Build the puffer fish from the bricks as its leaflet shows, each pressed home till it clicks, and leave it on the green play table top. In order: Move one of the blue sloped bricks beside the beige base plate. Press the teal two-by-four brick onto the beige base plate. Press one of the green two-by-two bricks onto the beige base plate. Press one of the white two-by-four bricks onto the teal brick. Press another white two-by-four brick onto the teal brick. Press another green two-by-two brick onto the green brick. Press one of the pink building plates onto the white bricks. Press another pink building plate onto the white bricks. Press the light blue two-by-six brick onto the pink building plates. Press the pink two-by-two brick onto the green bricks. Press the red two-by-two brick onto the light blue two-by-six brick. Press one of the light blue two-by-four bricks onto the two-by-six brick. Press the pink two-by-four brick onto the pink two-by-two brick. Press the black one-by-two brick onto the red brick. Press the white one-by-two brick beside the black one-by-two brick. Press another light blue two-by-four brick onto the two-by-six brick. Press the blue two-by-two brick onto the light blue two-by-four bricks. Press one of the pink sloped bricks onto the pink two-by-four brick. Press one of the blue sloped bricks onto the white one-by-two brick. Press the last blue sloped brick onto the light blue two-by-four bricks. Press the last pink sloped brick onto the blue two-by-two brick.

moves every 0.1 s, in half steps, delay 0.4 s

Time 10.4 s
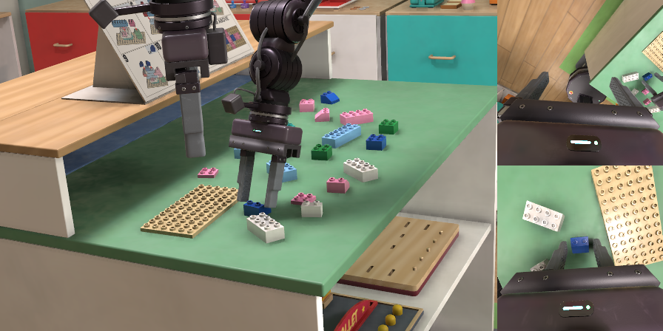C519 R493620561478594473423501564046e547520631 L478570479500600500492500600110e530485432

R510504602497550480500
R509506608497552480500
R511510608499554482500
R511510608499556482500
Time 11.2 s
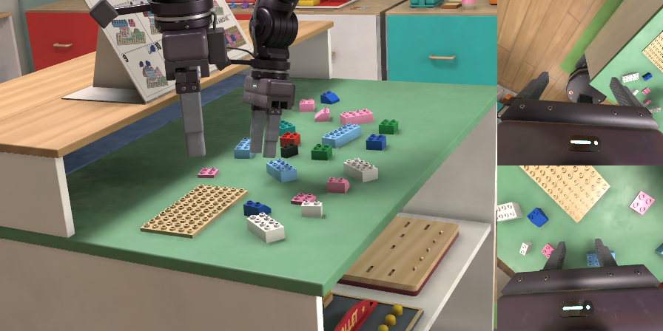C519 R497613596485597481474514595052e563516647 L479570480500600500492500600110e530485432

R511510608504556487500
R509508608504556487500
R509508606504556489500e520496511
R511510606507556491500e518496509
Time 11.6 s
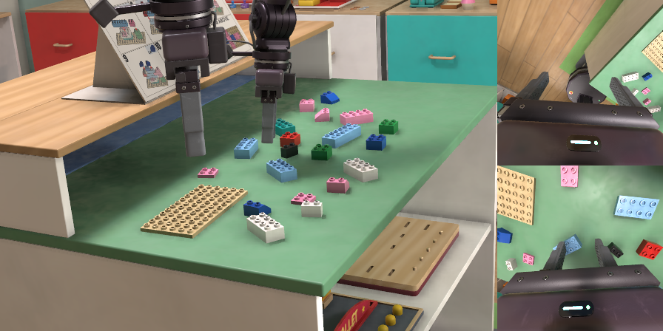C519 R500615619490599487519515597052e569517651 L479570480500600500492500600110e530485432

R511510606507556491500e513500506
R510510602505554491500
R508514588505546493500
R505518570505536495500
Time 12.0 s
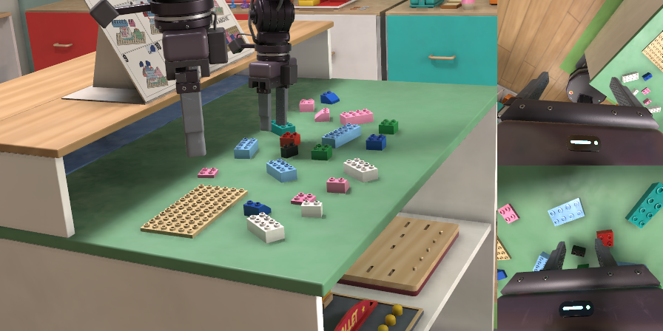C519 R503616644494600493560509580052e572517652 L479570480500600500492500600110e530485432

R501520546506524497500
R500518524504512497500
R497514509
R496508503500502500500
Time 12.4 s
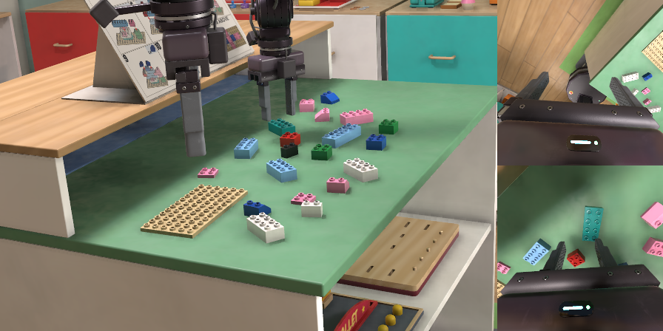C519 R506619666499600498587502549052e570520651 L479570480500600500492500600110e530485432

hold
hold
hold
hold
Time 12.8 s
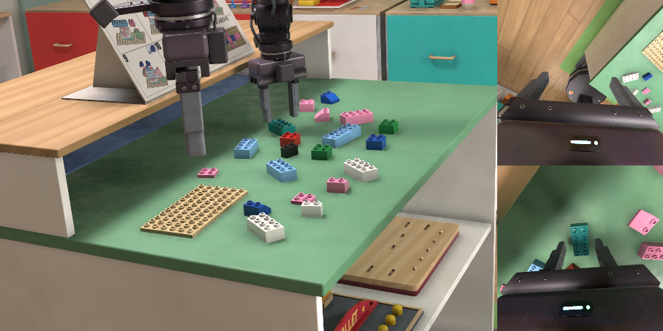C519 R507621669500600500590500544052e568521650 L479570480500600500492500600110e530485432

R498502500
R498500500
hold
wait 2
R498520500502498500500
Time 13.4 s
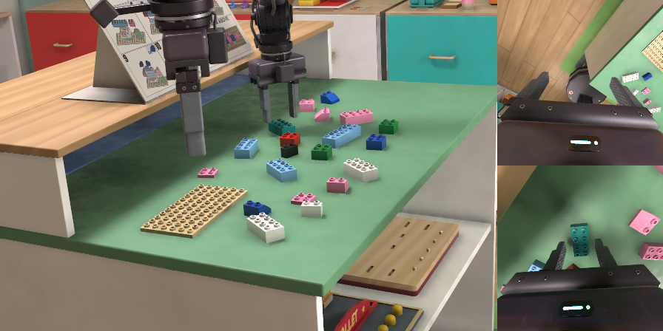C519 R507621669500600500590500543052e569521650 L479570480500600500492500600110e530485432

R498536500
R498532500
R496522501500500500460
R496512499500500500460
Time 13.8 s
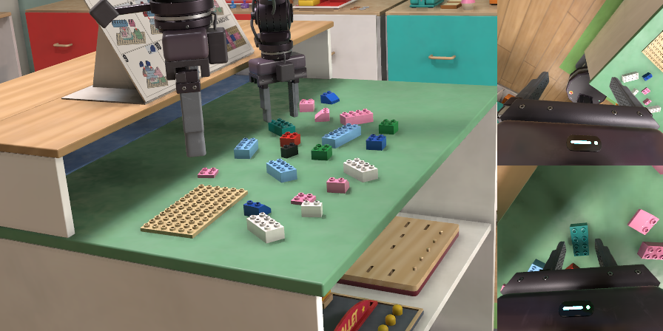C519 R507622669500600500590500544052e568522650 L479570480500600500492500600110e530485432

R498506500500500500460
hold
hold
R496502501500500498462
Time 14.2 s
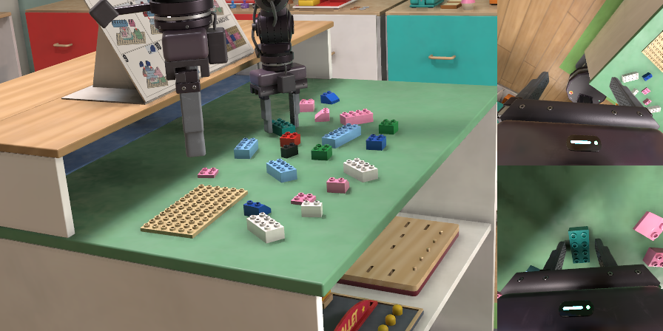C519 R507627669500600500590500544052e567524649 L479570480500600500492500600110e530485432

hold
R496504501500500500500
R498502500
R498492500
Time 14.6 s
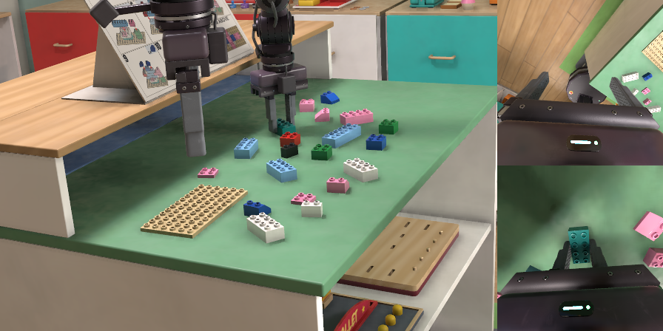C519 R507627669500600500590500544031e567524649 L479570480500600500492500600110e530485432

R496480499500498500500
R492468489500492500500
R486460476500486500500
R480464453498472500500e512470510
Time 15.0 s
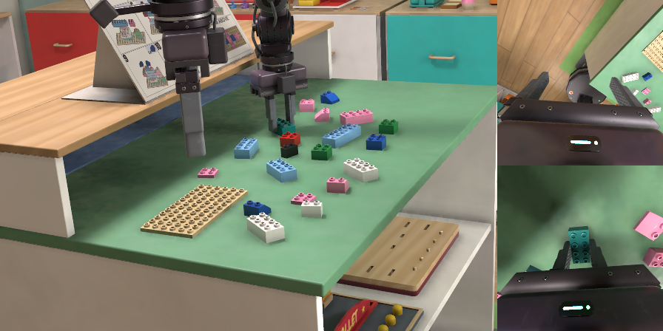C519 R507626669500600500590500544030e568524649 L479570480500600500492500600110e530485432

R470474430498458502500e505470505
R464488413500448502500
R460498401501440504500
R457502398501436504500
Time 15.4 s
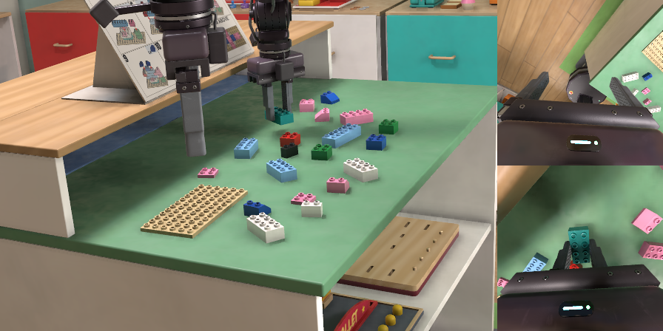C519 R504617661499600500581501559030e569519650 L479570480500600500492500600110e530485432

R457502398501436504500
R459502395501438504500e466490479
R459502395501438504500e465486471
R459502397501438506500e462488468
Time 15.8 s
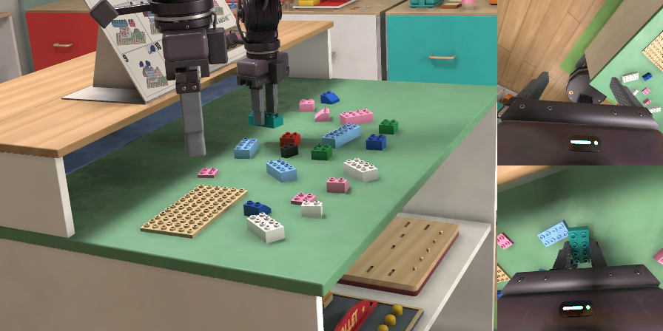C519 R496616642496600499551502586030e564517647 L478570480500600500492500600110e530485432

R459502397501438506500e462490464 Le507498493
R457504398503438506500e457490458
R461506399505438505500e460494454
R457500398503438506500e459490448
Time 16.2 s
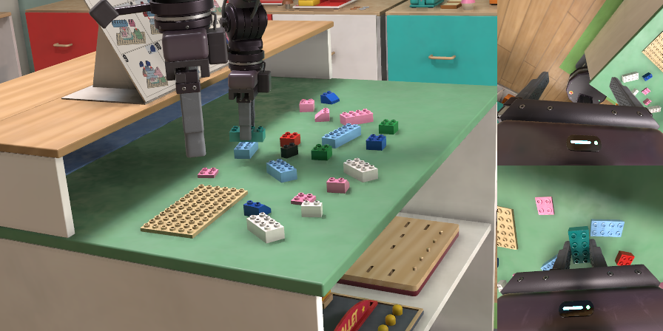C519 R488615619494600498504502600030e554515640 L478570479500600500492500600110e530484432

R459504397505438505500e458490440
R457502398505438507500e461488435
R459504399505440507500
R463510409505444505500
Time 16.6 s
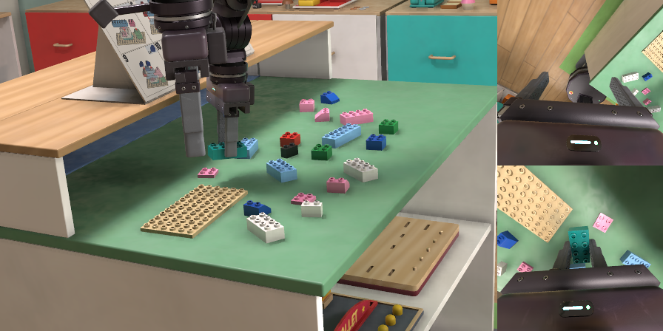C519 R479615596491600497457499590030e543514627 L478570479500600500492500600110e530485432

R467518422505452505500
R475526445503466504500
R484532464502478502500
R490530485500490502500
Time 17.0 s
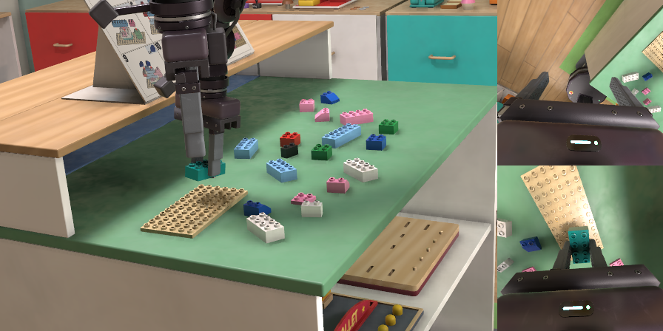C519 R469616571488599496418492557030e534514609 L478570479500600500492500600110e530485432

R495524497
R496514503
hold
hold
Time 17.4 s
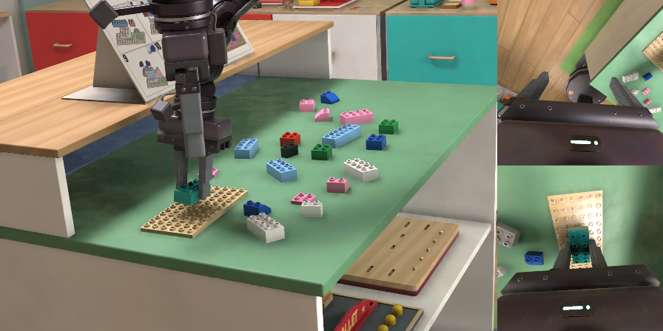C519 R467621564487599495411490544030e532518600 L478570479500600500492500600110e530485432

hold
R498508502
R498512502
R496512501
R493506497
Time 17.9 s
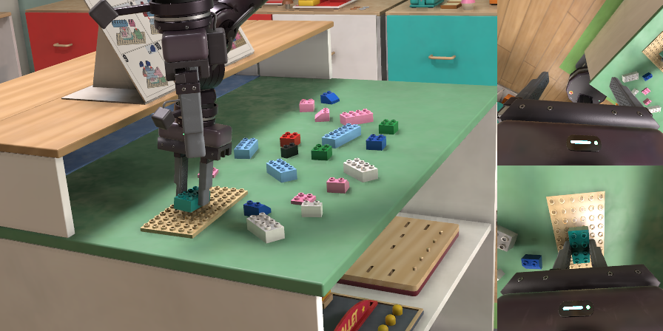C519 R467622564486599495411490545030e532519599 L478570479500600500492499600110e530485432

R492504499502500498500
R492504503503500495500
R494508503503500491500
R494510501502500489500
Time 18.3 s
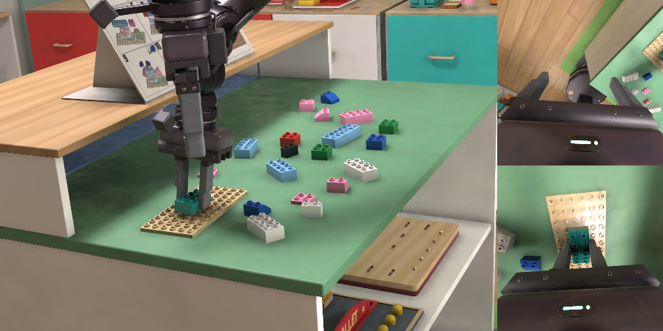C519 R466624564487599495411490545030e532520599 L478570479500600500492500600110e530485432

R496510503506500487500
R496512503506500485500
R496522501504500489500
R496532501
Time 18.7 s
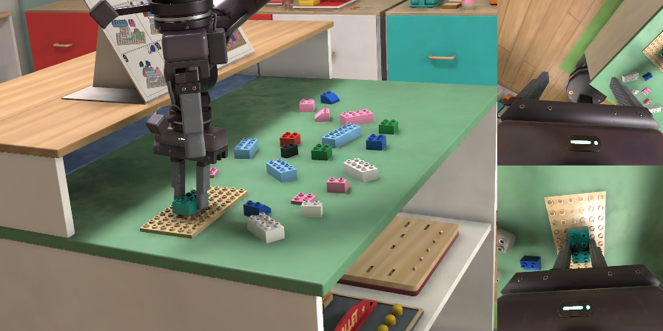C519 R466624564494600498411495544030e531522592 L478570479500600500492500600110e530485432

R496534501
hold
hold
hold
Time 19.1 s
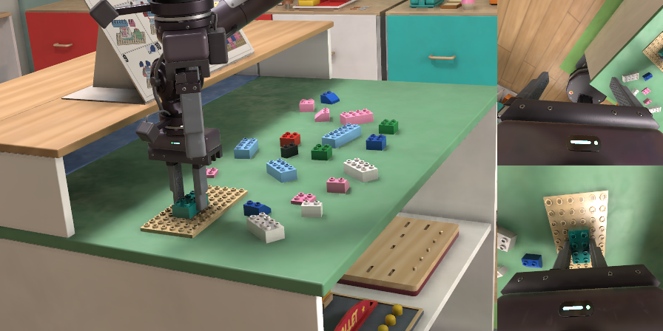C519 R466625564499600501410499544030e532527581 L479570479499600501492499600110e530485432

R496516501500500498510
R496506501
R496504501
hold
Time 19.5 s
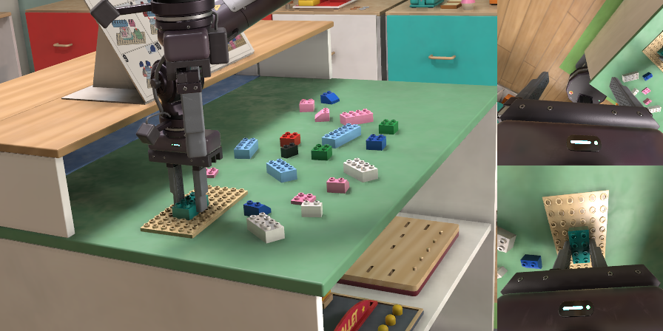C519 R466625564499600500410499544030e532528580 L479570479500600500492499600110e530485432

hold
hold
R494494503
R494482503
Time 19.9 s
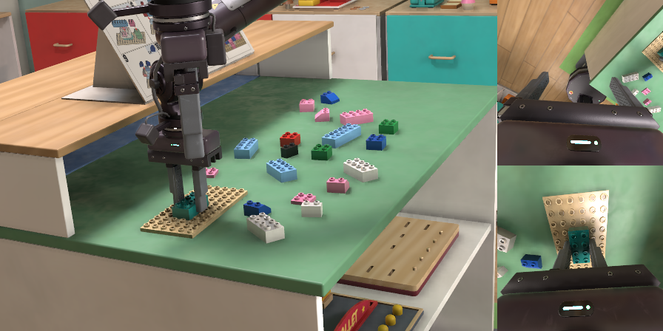C519 R466625564500600500410500544041e531527581 L478570479500600500492500600110e530485432

R497466505
R504454510498498500511
R516454524
R531464540
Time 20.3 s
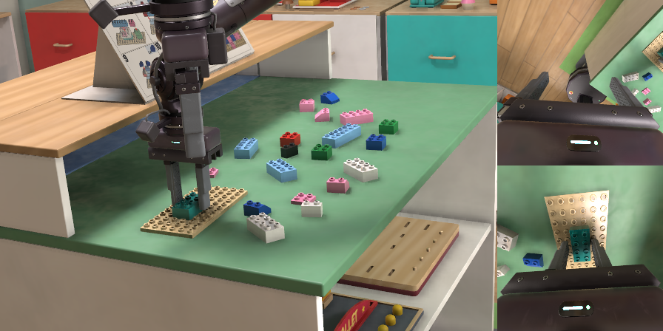C519 R466623564500600501410500544040e531524583 L478570479500600500492499600110e530485432

R548484557
R562500567500498498500
R569508574500496498500
R571512576
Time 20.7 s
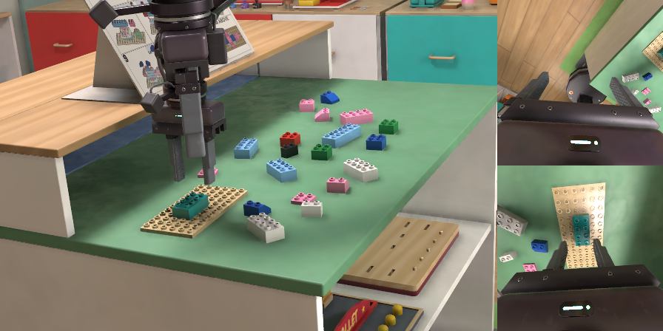C519 R471612569499600500410499544051e531514597 L478570479500600501492499600110e530485432

R571514576500498498500
R571512576
R571514576500496498500e564486583
R571514578e569486576
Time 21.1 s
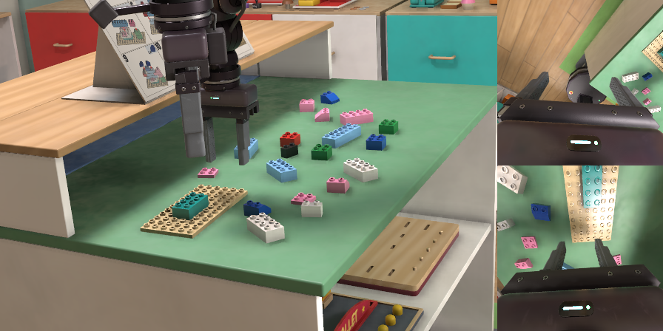C519 R486613585499600500409499542051e539510620 L478570479500600500492499600110e530485432

R571512578e574488571
R571512576500498500500e582502568
R568514572500496500500e594524570
R564516569e593528558
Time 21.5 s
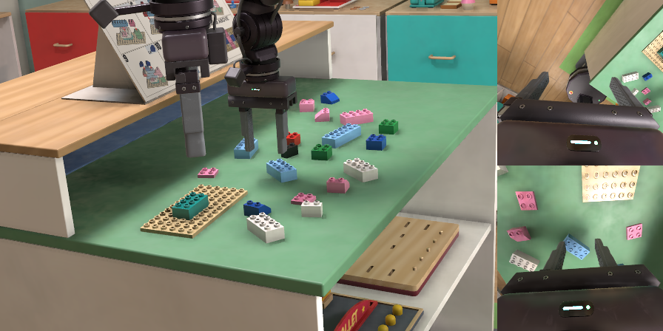C519 R504615604500600500408500540051e553508638 L479570479500600500492500600110e530485432

R552520560
R537524543500498498500
R520520523
R508518511
